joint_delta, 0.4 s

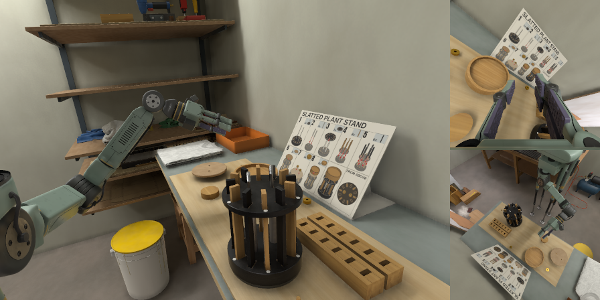R joints -86 72 45 96 97 73 -36, 753 376 1072, 88 -13 -47, 24 -72 65, 38. Torso joints 613. Base. Camera 532 -452 1272, 24 92 -31, 95 -28 -9

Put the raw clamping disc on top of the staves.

R436383481483470463524500 B500500500
